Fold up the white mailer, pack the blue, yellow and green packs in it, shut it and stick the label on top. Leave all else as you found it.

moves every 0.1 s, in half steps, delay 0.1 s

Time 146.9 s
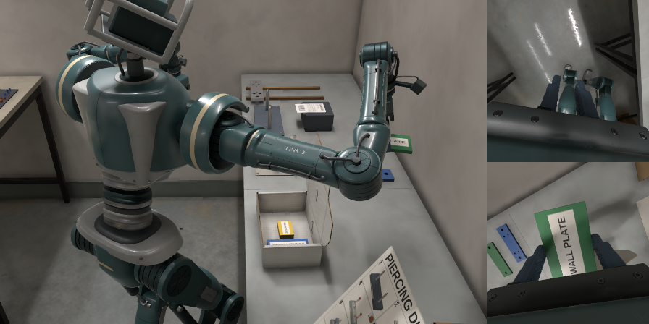C533 R589641492524597496481500402075e557623430 L443674595500600500583500445025e370632607

R493500503501496502500e499500498
R492496512500492500500e507504510
R471492542500480500500e514508526
R441490572498468501500
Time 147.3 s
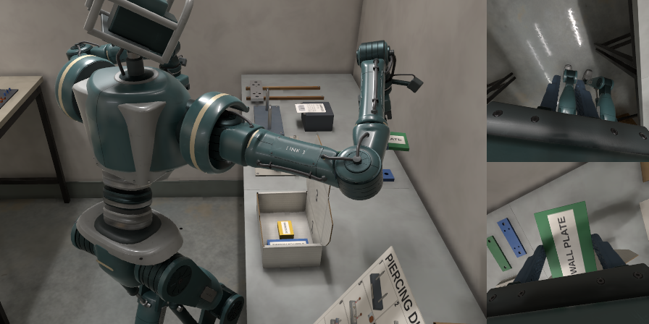C533 R587641494524597498487501401075e558623431 L443674595500600500583500445025e370632607

R419492588498464501500
R406492592500464500500
R418500575500470500500e524492566
R444502550500480500500e516496548
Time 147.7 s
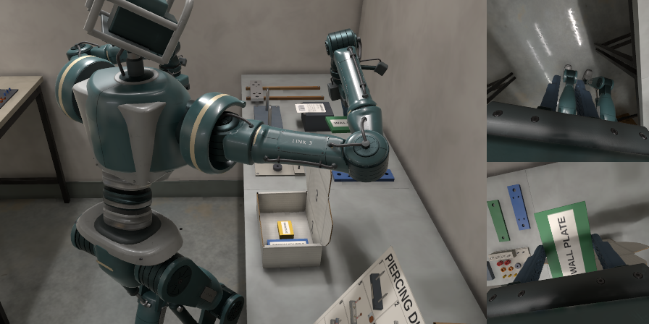C533 R568639514524597503514500401075e564621446 L443674595500600500583500445025e370632607

R467502529501490502500e509498529
R487500510501496502500e502498510
Re500500500
Re499500498
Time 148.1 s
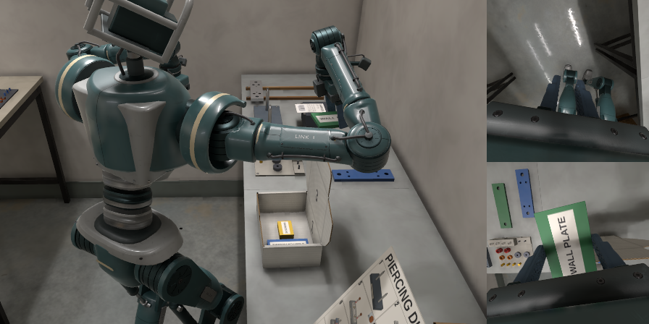C533 R564640517523597504519500402075e566621450 L443674595500600500583500445025e370632607

R500500500e500500500
Re499496498
hold
hold
